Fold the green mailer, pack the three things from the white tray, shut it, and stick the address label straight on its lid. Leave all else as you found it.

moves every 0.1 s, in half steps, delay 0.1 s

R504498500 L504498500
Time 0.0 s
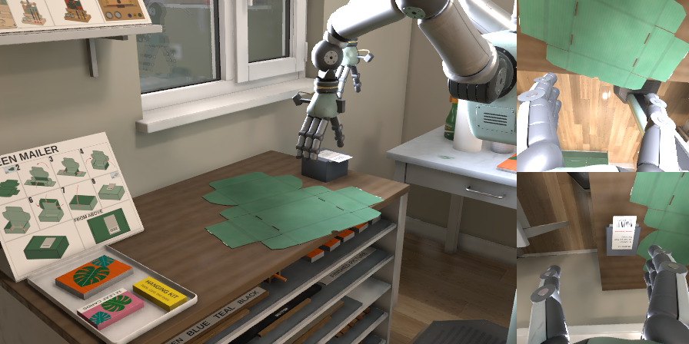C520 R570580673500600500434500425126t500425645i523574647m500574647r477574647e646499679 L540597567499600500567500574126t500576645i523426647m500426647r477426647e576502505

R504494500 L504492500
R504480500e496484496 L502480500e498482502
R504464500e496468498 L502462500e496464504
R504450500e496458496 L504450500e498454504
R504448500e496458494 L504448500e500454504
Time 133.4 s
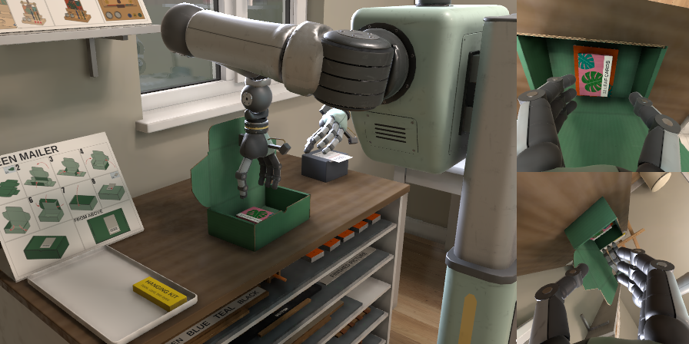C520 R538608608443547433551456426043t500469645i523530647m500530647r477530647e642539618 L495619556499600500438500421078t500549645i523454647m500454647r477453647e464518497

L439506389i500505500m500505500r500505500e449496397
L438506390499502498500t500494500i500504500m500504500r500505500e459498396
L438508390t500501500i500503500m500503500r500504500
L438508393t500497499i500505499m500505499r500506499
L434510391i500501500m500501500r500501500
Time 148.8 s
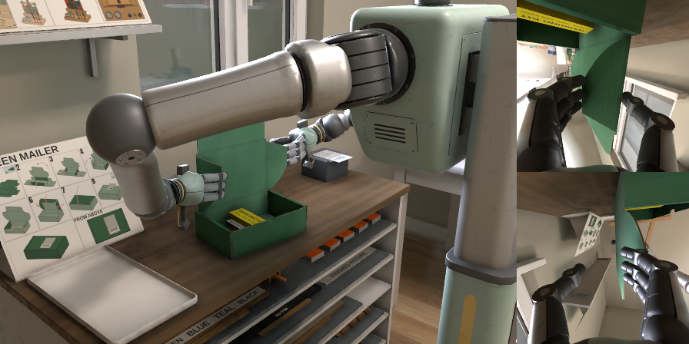C520 R507610600422517439561500421053t500464645i523534647m500535646r477539647e630554619 L466611547541517589409500542053t500536645i523466646m500465646r477459647e452547423

R473496471500468500500t500504500i500496500m500495500r500493499 L521498534500532500500t500489498i500505499m500505499r500506499
R481496477502478499500t500505500i500495500m500495500r500490500 L519496526500522500500t500479495i500510498m500511498r500511498
R486496483502486499500t500505500i500495500m500495500r500494500 L514496520500514500500t500484496i500508498m500508499r500509499
R490496488500492500500t500506500i500495500m500495500r500495500 L510498512500508500500t500485497i500509499m500512499r500511499
R492498491500496500500t500506500i500495500m500495500r500494500 L508498509t500488497i500507499m500512498r500513498
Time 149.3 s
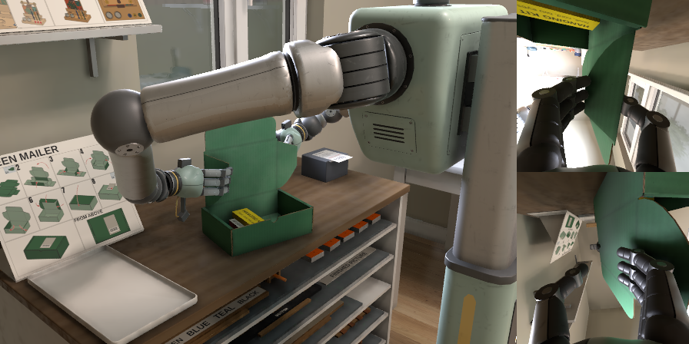C520 R500610593438517423578500437043t500469645i523529647m500529647r477530647e614554621 L471611555561517578421500562035t500524642i523474645m500471646r477466646e449548438

R494500492t500506500i500495500m500495500 L504498507t500489498i500508499m500512498r500513498
R495498494t500506500i500495500m500495500r500494500 L504498507t500489497i500508499m500511498r500511498
R495498494t500506500i500495500m500495500r500494500 L505498506t500489497i500508499m500509499r500509499
R496498495t500506500i500495500m500495500r500494500 L504498505t500489497i500507499m500509498r500508499
R495500497t500506500i500495500m500495500r500494500 L504498505t500489497i500507499m500509498r500508499
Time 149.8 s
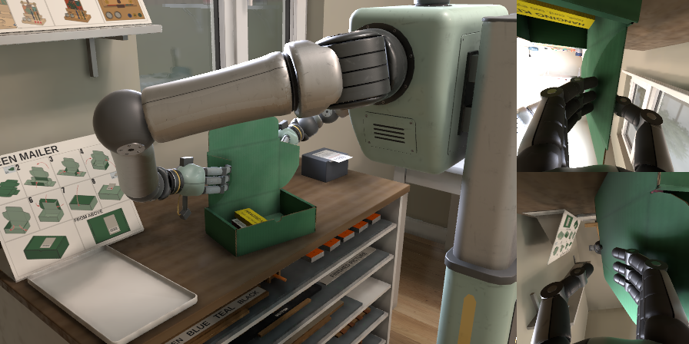C520 R498610592439517423578500438027t500477645i523521647m500522647r477523647e611554621 L472611557561517577422500562011t500512640i523486644m500484644r477480644e449548440

R495500497t500506500i500495500m500495500r500494500 L501498504t500490497i500506499m500509498r500508499
R496498495t500505500i500495500m500495500r500494500 L501498504t500490496i500507498m500510497r500508498
R497498497i500496500m500495500 Lt500488496i500508498m500511497r500509498
R499498498t500504498i500498499m500499499r500498499 L503498503t500487495i500509498m500512497
R497498500t500509497i500496499m500496499r500495499 L501498504t500486494i500510497m500512496r500509497
